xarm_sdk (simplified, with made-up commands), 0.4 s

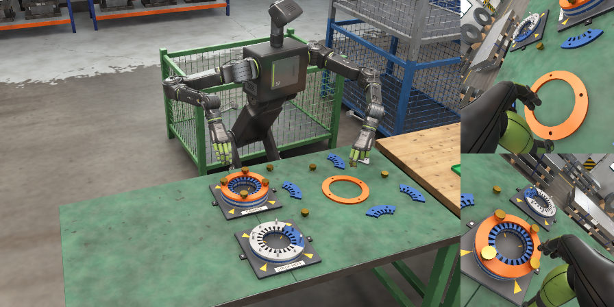R 330 -482 171, 0 0 -100, 99 -17 0, 96, tips 15 -12 123, 21 106 124, 4 106 125, -13 107 122, -28 104 102. L 598 27 110, 2 1 -100, -41 91 0, 58, tips 15 -10 125, 23 -84 126, 6 -84 126, -10 -40 66, -22 -39 60. Base. Camera 1782 -1308 1217, -73 43 -53, 52 86 -1
right.set_servo_cartesian([330.5, -481.7, 170.6, 179.9, -0.2, 80.2])
right.set_gripper_position(850)
right.move_thumb(15.0, -12.1, 123.1)
right.move_index(21.1, 105.7, 124.2)
right.move_middle(4.0, 106.3, 125.3)
right.move_ring(-12.5, 106.7, 121.6)
right.move_little(-28.1, 104.4, 102.2)
left.set_servo_cartesian([598.2, 26.9, 109.9, 180.0, 1.6, -155.7])
left.set_gripper_position(516)
left.move_thumb(15.2, -10.4, 124.6)
left.move_index(23.3, -83.6, 125.5)
left.move_middle(6.2, -83.6, 125.6)
left.move_ring(-10.0, -40.5, 66.1)
left.move_little(-21.6, -39.3, 59.6)
base.move(0.0, 0.0, 0.0)

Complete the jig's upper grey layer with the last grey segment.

right.set_servo_cartesian([335.1, -485.1, 167.3, 180.2, -0.4, 80.2])
left.set_servo_cartesian([588.3, 44.1, 100.5, 179.7, 1.4, -161.3])
left.move_thumb(15.2, -10.5, 124.6)
left.move_index(23.3, -83.5, 125.5)
left.move_middle(6.0, -84.2, 125.6)
left.move_ring(-10.0, -40.4, 66.2)
left.move_little(-21.5, -39.3, 59.4)
base.move(-0.6, 0.0, 0.1)
